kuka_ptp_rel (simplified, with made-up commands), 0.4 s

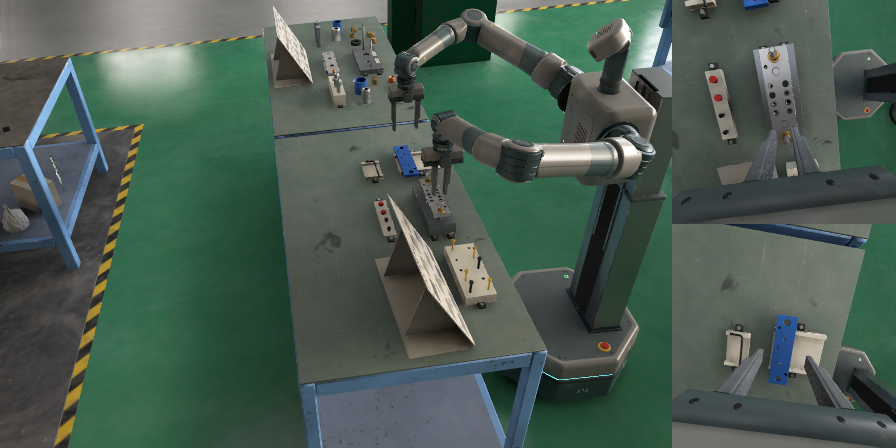R joints 117 49 -119 93 -73 81 -55, 635 -361 163, 0 0 -100, -100 -6 0, 76. L joints 108 22 -104 100 -76 80 -13, 591 59 151, 1 -1 -100, -100 -4 -1, 26. Torso joints 681. Base. Camera 1010 1671 1360, -3 -78 -63, -100 8 -5

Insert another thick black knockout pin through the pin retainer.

R: PTP_REL {A1 -0.08, A2 0.02, A3 -0.01, A4 -0.09, A5 -0.01, A6 -0.04, A7 -0.10}
L: PTP_REL {A1 3.92, A2 13.61, A3 -0.80, A4 8.50, A5 0.82, A6 2.80, A7 -4.98}
